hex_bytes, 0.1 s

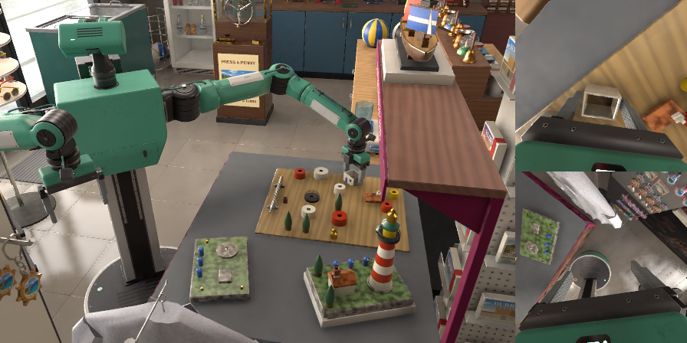R -439 613 830, 1 100 0, -82 1 -58, 110. L 354 925 1420, 0 100 -1, 50 -1 -87, 74. Base. Camera 954, -1 53 85, 100 2 0

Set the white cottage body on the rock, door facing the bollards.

8008008008008008000007F27FD8008067FD8008A5800800800
